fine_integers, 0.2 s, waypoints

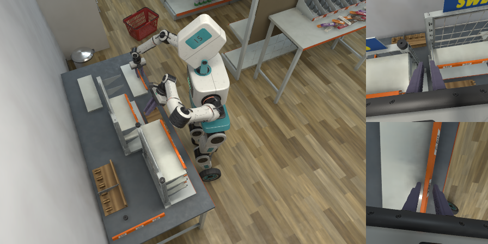R 476 -550 30, 0 -1 -100, -96 -28 1, 33. L 430 125 420, 60 17 -78, 27 -96 0, 18. Base. Camera 349 1055 1709, -8 -54 -84, -99 16 -1
47603,-55009,2967,25031,-18868,-2,3292,42987,12471,41956,-28550,-3931,-9898,1810,0,0,0

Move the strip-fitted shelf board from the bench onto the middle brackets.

47649,-54996,2950,25033,-18865,19,3292,42981,12466,41936,-28548,-3934,-9899,1810,-1,0,3
